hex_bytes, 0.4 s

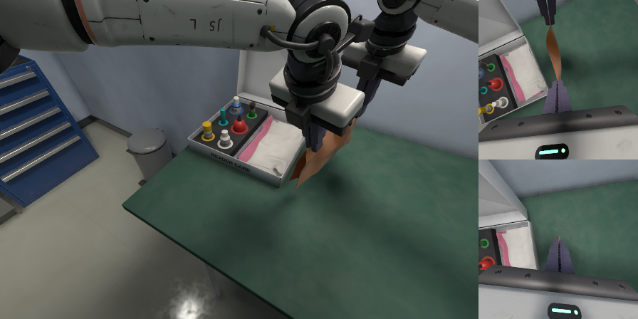R 298 292 456, 19 96 22, 67 3 -74, 2. L 155 291 327, 32 90 29, 67 0 -74, 2. Base. Head -5 46. Camera 482, 0 72 70, 100 0 0

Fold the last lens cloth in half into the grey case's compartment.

8EE58F8748CC80163DF998CC7058758D280363FF97800800800800800
